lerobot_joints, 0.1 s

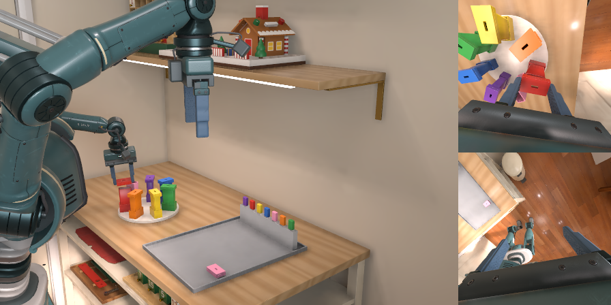R joints -16 145 43 78 -39 110 -153, 388 -283 540, 0 0 -100, 0 -100 0, 110. L joints 75 112 -87 107 -95 73 -91, 260 592 138, 6 12 -99, -100 -3 -7, 52. Torso joints 469. Base. Camera 245 -1128 737, 23 93 -28, 97 -24 -1
{"right_j1.pos": -16.1, "right_j2.pos": 144.6, "right_j3.pos": 43.5, "right_j4.pos": 77.8, "right_j5.pos": -39.3, "right_j6.pos": 110.1, "right_j7.pos": -153.0, "right_grip.pos": 100, "left_j1.pos": 74.6, "left_j2.pos": 111.8, "left_j3.pos": -87.4, "left_j4.pos": 107.2, "left_j5.pos": -94.8, "left_j6.pos": 73.1, "left_j7.pos": -90.8, "left_grip.pos": 48, "t1.pos": 468.7, "forward.pos": 0.0, "left.pos": 0.0, "turn_left.pos": 0.0}

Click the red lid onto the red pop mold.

{"right_j1.pos": -16.0, "right_j2.pos": 144.6, "right_j3.pos": 43.5, "right_j4.pos": 77.8, "right_j5.pos": -39.3, "right_j6.pos": 110.1, "right_j7.pos": -153.0, "right_grip.pos": 100, "left_j1.pos": 74.0, "left_j2.pos": 111.6, "left_j3.pos": -88.5, "left_j4.pos": 106.8, "left_j5.pos": -95.2, "left_j6.pos": 71.5, "left_j7.pos": -90.9, "left_grip.pos": 39, "t1.pos": 468.8, "forward.pos": 0.0, "left.pos": 0.0, "turn_left.pos": 0.0}
